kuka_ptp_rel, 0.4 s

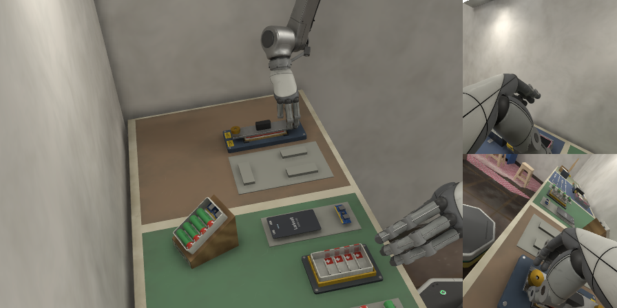R joints -44 84 -26 88 -11 37 37, 189 -598 47, 1 -1 -100, 58 81 0, 35, tips 14 25 134, 26 76 135, 7 76 135, -11 44 71. L joints 18 25 -38 126 -15 -59 90, 611 68 340, 53 -61 -59, -85 -35 -40, 104, tips 9 10 133, 25 -112 135, 7 -113 135, -11 -113 131. Torso joints 914. Base. Camera 1149 425 944, -48 -66 -58, -76 64 -10

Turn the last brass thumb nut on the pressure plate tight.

R: PTP_REL {A1 23.77, A2 2.27, A3 -16.19, A4 -8.91, A5 -30.34, A6 22.09, A7 -13.79}
R: GRIP(30.8)
R: SET_thumb({thumb_x 0.4, thumb_y -1.4, thumb_z 0.1})
R: SET_index({index_x 0.1, index_y -5.7, index_z 0.0})
R: SET_middle({middle_x 0.0, middle_y -5.8, middle_z -0.2})
L: PTP_REL {A1 -0.08, A2 0.03, A3 0.00, A4 0.13, A5 -0.04, A6 -0.02, A7 0.00}
